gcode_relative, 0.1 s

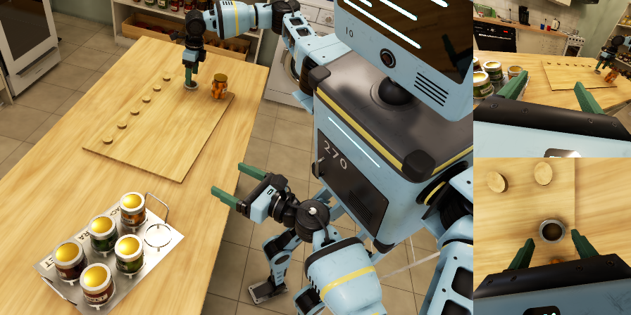R 228 -701 65, -1 1 -100, -66 -75 0, 73. L 406 -83 200, 42 -89 -17, -91 -42 0, 92. Base. Camera 724 336 786, -44 -57 -70, -87 47 16

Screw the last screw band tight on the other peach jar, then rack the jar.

T1 G91 G1 X0.2 Y-0.1 Z-2.1 A0.2 B0.1 C-0.3 S72.8
